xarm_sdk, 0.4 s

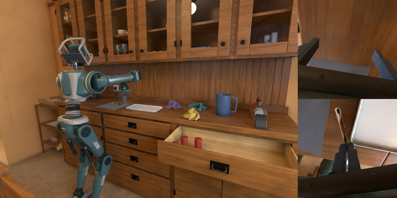R 408 -173 261, 0 -1 -100, 51 -86 1, 5. L 426 299 304, 1 -1 -100, 100 4 1, 110. Base. Camera -770 -1289 599, 80 56 -20, 57 -82 -3
right.set_servo_cartesian([408.3, -172.9, 260.6, 179.6, 0.0, 30.6])
right.set_gripper_position(39)
left.set_servo_cartesian([425.9, 299.4, 304.1, 179.6, 0.4, 92.0])
left.set_gripper_position(850)
base.move(0.0, 0.0, 0.0)

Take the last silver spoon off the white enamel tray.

right.set_servo_cartesian([418.6, -143.2, 260.1, 179.9, -0.3, 13.7])
right.set_gripper_position(38)
left.set_servo_cartesian([425.9, 299.6, 304.0, 179.6, 0.5, 92.0])
base.move(0.0, -0.1, 0.0)
